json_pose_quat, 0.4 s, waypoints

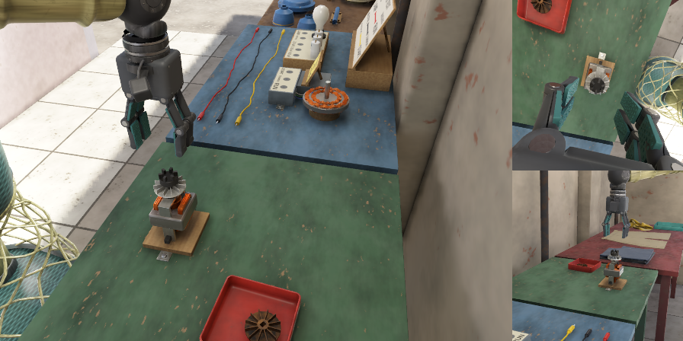R 684 45 1008, 0 -1 -100, -100 -9 0, 67. Camera 1027 -427 1389, -27 73 -63, 94 35 0
{"arm": {"position": [0.684, 0.045, 1.008], "rotation": [0.004, 0.738, -0.675, 0.002], "gripper": 0.067}}

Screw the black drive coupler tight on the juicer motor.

{"arm": {"position": [0.684, 0.045, 1.012], "rotation": [0.004, 0.738, -0.675, 0.001]}}
